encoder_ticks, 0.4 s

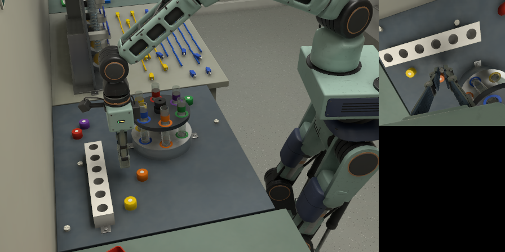R joints -26 58 -12 73 14 51 -2, 612 196 64, 0 1 -100, 22 -98 0, 13. Torso joints 421. Camera 462 1125 853, -2 -80 -59, -100 3 -1
1757,2706,1909,2873,2203,2625,2020,13,421

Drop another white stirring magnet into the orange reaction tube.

1754,2570,1898,2966,2182,2671,2012,0,421
